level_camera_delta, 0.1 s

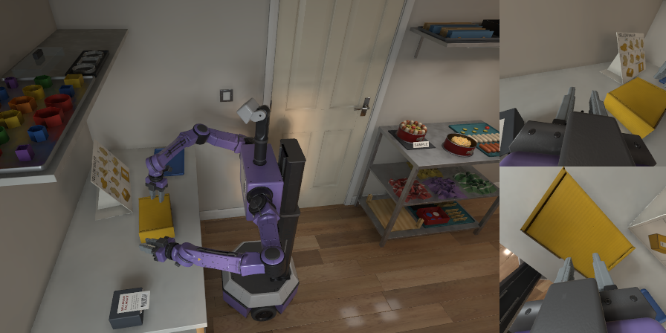R -421 1084 1149, -9 99 -4, -93 -7 35, 38. L -395 1063 843, -91 20 37, 39 7 92, 30. Base. Camera 2019, 2 60 80, 100 -4 0

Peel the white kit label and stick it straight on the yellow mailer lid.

R480497495495527503497 L511494462546466496500 B500500500
